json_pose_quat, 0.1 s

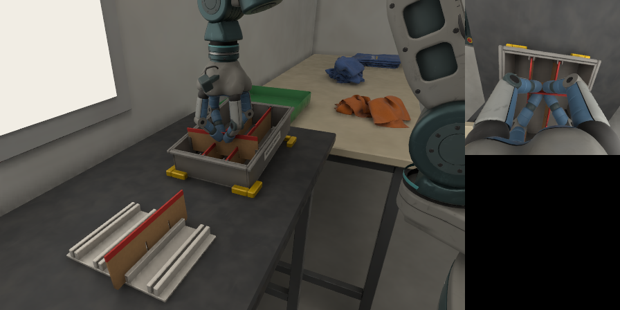R 614 -87 96, 1 0 -100, 87 -50 1, 12, tips 0 -15 152, 13 0 152, 0 16 154, -14 0 152. Camera 259 426 357, 49 -75 -44, -84 -54 -1
{"arm": {"position": [0.614, -0.087, 0.096], "rotation": [0.001, 0.866, 0.501, 0.004], "gripper": 0.012, "thumb": [0.000, -0.015, 0.152], "index": [0.013, 0.000, 0.152], "middle": [0.000, 0.016, 0.154], "ring": [-0.014, 0.000, 0.152]}}

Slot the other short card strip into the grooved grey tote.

{"arm": {"position": [0.605, -0.038, 0.106], "rotation": [0.002, 0.779, 0.627, 0.002], "gripper": 0.014, "thumb": [0.000, -0.018, 0.153], "index": [0.016, 0.000, 0.152], "middle": [0.000, 0.015, 0.152], "ring": [-0.016, 0.000, 0.152]}}
